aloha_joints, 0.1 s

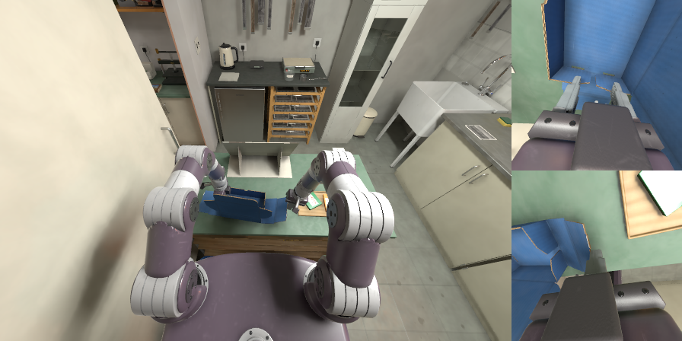R joints 5 39 54 68 33 21 -26, 439 -176 959, 2 19 -98, -17 -97 -20, 0. L joints -2 58 29 71 0 24 -95, 489 171 948, -2 0 -100, -99 14 2, 58. Torso joints 924. Base. Head 0 52. Camera 17 0 1793, 62 0 -78, 0 -100 0
[-0.042, 1.005, 0.499, 1.238, -0.008, 0.415, -1.657, 0.62, 0.081, 0.689, 0.948, 1.189, 0.584, 0.363, -0.459, 0.00, 0.924, 0.000, 0.000, 0.000, -0.001, 0.902]

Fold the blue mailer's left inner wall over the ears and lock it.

[-0.040, 1.018, 0.502, 1.232, 0.003, 0.408, -1.670, 0.63, 0.121, 0.812, 0.899, 1.158, 0.468, 0.304, -0.394, 0.00, 0.923, 0.000, 0.000, 0.000, -0.001, 0.902]
